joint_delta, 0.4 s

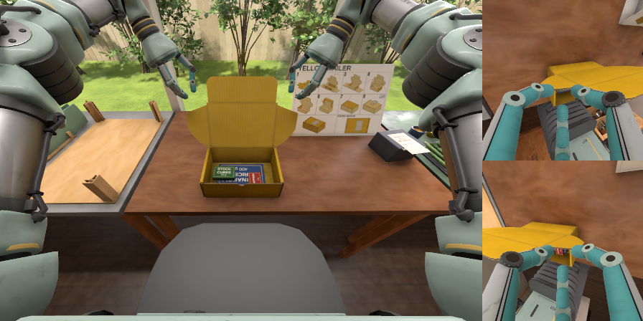R joints 113 21 -101 37 -95 131 -83, 606 -179 1003, -13 42 -90, -56 -78 -29, 30, tips 0 -23 147, 20 12 146, -19 11 147. L joints 115 19 -109 35 -88 129 -85, 608 173 1004, -13 -42 -90, 54 -79 29, 30, tips 0 23 147, 20 -11 147, -20 -12 147. Torso joints 182. Base. Head 0 46. Camera 107 0 1218, 69 0 -72, 0 -100 0

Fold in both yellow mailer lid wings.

R487521523555507461553499t500500500i500500500m500500500 L492525524563510451560501t500500500i500500500m500500500 B500500500
